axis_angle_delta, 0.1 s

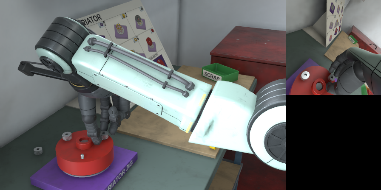R 613 -51 893, 0 0 -100, 8 -100 0, 27, tips 19 33 149, 31 79 150, 8 80 150, -13 48 79. Camera 238 451 1278, 44 -79 -43, -88 -48 0

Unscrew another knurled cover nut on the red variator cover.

position: 0.0 0.0 -0.3; rotation: -0.08 -0.93 0.35 0.1; gripper: 2.8; thumb: 0.0 0.0 0.0; index: 0.0 0.0 0.0; middle: 0.0 0.0 0.0; ring: 0.0 0.0 0.0
